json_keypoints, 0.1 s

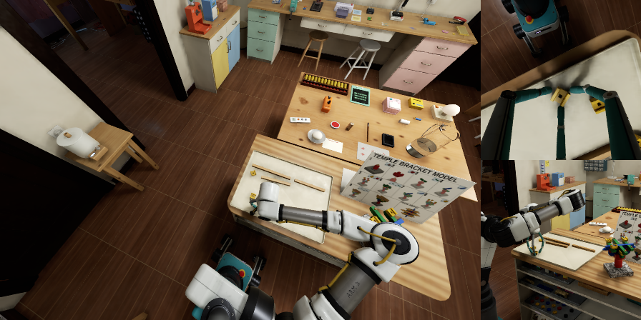R 442 26 18, 0 -1 -100, 75 67 0, 43, tips 0 -27 200, 25 14 200, -24 14 200. Base. Camera 222 28 931, 41 24 -88, 50 -87 0
{"arm": {"points": [441.4, 26.6, 137.6, 418.2, 5.0, 17.6, 465.1, 46.9, 17.5], "thumb": [0.0, -27.5, 199.8], "index": [24.5, 14.0, 199.5], "middle": [-23.9, 14.2, 199.7]}, "base": [0.0, 0.0, 0.000]}

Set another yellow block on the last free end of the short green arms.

{"arm": {"points": [441.4, 26.5, 137.3, 421.1, 7.5, 17.4, 462.1, 44.1, 17.3], "thumb": [0.0, -23.0, 199.8], "index": [20.0, 11.5, 199.5], "middle": [-18.9, 10.7, 199.7]}, "base": [0.0, 0.1, 0.000]}
